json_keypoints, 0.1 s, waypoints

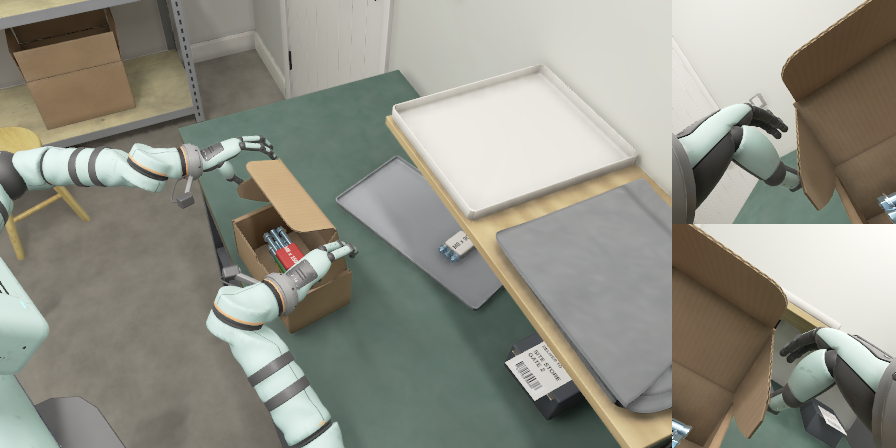R 608 -75 1026, 67 12 -73, 73 -23 64, 60, tips 12 3 105, 18 74 105, 3 75 105. L 656 179 1024, 59 -35 -73, -77 5 -64, 59, tips 13 -3 104, 18 -75 105, 3 -75 105. Base. Camera 197 -520 1856, 44 47 -77, 74 -68 1
{"right": {"points": [527.4, -88.7, 1113.6, 578.9, -65.4, 1000.5, 637.5, -83.7, 1051.5], "thumb": [12.0, 2.5, 105.0], "index": [18.1, 74.5, 105.5], "middle": [3.2, 75.4, 105.3]}, "left": {"points": [585.3, 220.9, 1111.4, 625.3, 181.2, 998.4, 686.0, 177.5, 1048.7], "thumb": [13.1, -3.5, 104.0], "index": [18.1, -74.8, 105.1], "middle": [3.3, -75.2, 105.4]}, "base": [0.0, 0.0, 0.000]}

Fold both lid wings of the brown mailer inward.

{"right": {"points": [557.0, -131.0, 1119.8, 590.8, -90.2, 1004.8, 657.3, -104.1, 1047.5], "thumb": [14.0, 2.8, 104.0], "index": [18.1, 74.7, 105.5], "middle": [3.2, 75.5, 105.3]}, "left": {"points": [630.0, 249.1, 1114.5, 646.1, 200.1, 999.0, 713.2, 188.6, 1040.8], "thumb": [14.0, -3.3, 104.7], "index": [18.1, -75.0, 105.0], "middle": [3.3, -75.0, 105.4]}, "base": [-0.2, 0.0, 0.000]}
